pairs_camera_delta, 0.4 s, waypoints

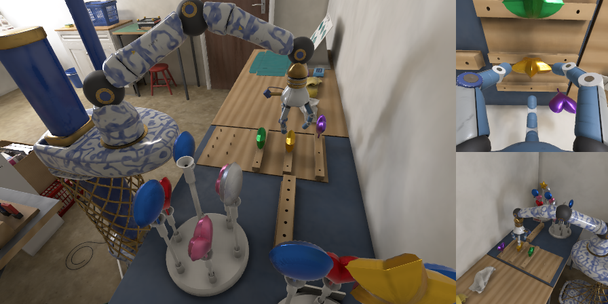R 227 -99 814, 7 76 65, 69 -51 52, 73, tips 0 -45 147, 38 22 147, -39 23 147. Base. Camera 600, -7 -76 -64

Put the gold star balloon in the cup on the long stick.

position x=+1 y=+14 z=+10 rotation rx=+0.2 ry=+0.1 rz=-0.1 grip=-11 thumb thumb_x=+0 thumb_y=+5 thumb_z=+0 index index_x=-5 index_y=-3 index_z=+0 middle middle_x=+4 middle_y=-3 middle_z=+0 | base forward=+0 left=+0 turn_left=+0.0
